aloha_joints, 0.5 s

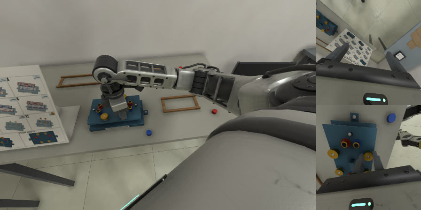R joints 50 27 -60 101 -123 104 162, 418 -102 902, 0 1 -100, -98 19 0, 25. L joints -21 142 38 63 132 -113 10, 411 368 1353, 0 0 -100, 0 100 0, 110. Torso joints 464. Base. Head -36 52. Camera 100 -44 1330, 50 -36 -79, -59 -81 0
[-0.374, 2.470, 0.671, 1.107, 2.309, -1.974, 0.172, 1.00, 0.877, 0.469, -1.048, 1.771, -2.149, 1.814, 2.830, 0.23, 0.464, 0.000, 0.000, 0.000, -0.630, 0.909]

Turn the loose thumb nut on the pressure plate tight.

[-0.374, 2.470, 0.671, 1.106, 2.309, -1.974, 0.172, 1.00, 0.926, 0.490, -1.110, 1.769, -2.103, 1.773, 2.460, 0.34, 0.464, 0.000, 0.000, 0.000, -0.630, 0.909]
